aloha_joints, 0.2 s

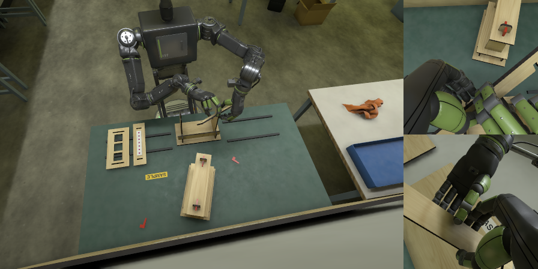R joints 51 6 -50 110 -3 -59 19, 559 91 323, 80 18 -58, 39 57 73, 36, tips 15 21 124, 24 72 125, 6 72 125, -10 43 56, -22 42 51. L joints 87 33 -58 77 86 -94 65, 558 126 321, -34 -53 -78, -88 -12 46, 19, tips 15 -30 124, 21 -65 125, 4 -64 125, -13 -63 122, -28 -66 109. Torso joints 440. Base. Camera 987 -120 1050, -42 16 -89, 28 96 4
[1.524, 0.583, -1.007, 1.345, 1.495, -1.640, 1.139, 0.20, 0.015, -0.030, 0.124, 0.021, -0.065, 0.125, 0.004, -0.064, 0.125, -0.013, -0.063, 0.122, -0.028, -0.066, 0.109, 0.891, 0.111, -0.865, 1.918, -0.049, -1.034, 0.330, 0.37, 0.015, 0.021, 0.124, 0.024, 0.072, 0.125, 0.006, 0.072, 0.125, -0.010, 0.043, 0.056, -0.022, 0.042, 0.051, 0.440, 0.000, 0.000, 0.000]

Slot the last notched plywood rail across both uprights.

[1.514, 0.586, -1.007, 1.361, 1.491, -1.633, 1.149, 0.12, 0.015, -0.035, 0.124, 0.021, -0.062, 0.125, 0.004, -0.059, 0.125, -0.013, -0.058, 0.122, -0.028, -0.061, 0.109, 0.891, 0.111, -0.865, 1.918, -0.049, -1.034, 0.330, 0.22, 0.015, 0.032, 0.122, 0.023, 0.066, 0.124, 0.006, 0.066, 0.124, -0.010, 0.043, 0.056, -0.022, 0.041, 0.051, 0.440, 0.000, 0.000, 0.000]
